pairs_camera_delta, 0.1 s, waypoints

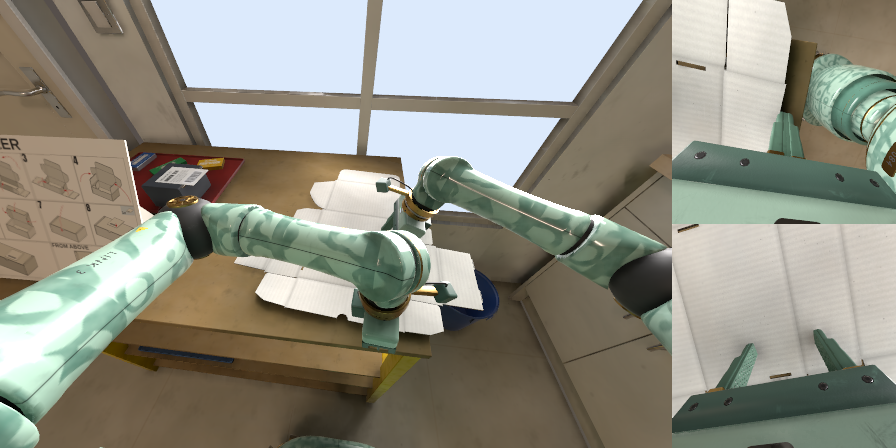R 122 43 557, -35 59 73, 19 -71 68, 80. L 78 194 412, 8 71 70, -21 70 -68, 0. Base. Camera 1250, 0 -69 -72

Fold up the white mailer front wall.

R: position x=-1 y=+11 z=+9 rotation rx=-0.3 ry=+0.4 rz=-0.4 grip=+1 | L: position x=-1 y=-16 z=-5 rotation rx=+9.4 ry=+6.9 rz=-6.1 | base forward=+0 left=+0 turn_left=+0.0
